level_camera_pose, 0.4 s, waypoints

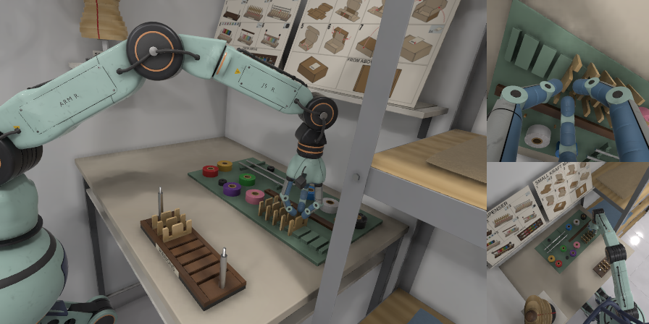R 172 378 643, 0 100 -1, -65 1 76, 15, tips 0 -16 147, 13 8 146, -14 8 147. Base. Camera 450, 3 37 93, 100 -8 0
R543595411500600499435501576015t500500500i500500500m500500500 B500500500

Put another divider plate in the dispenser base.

R543599411501600499435501576010t500506500i496498500m505498500
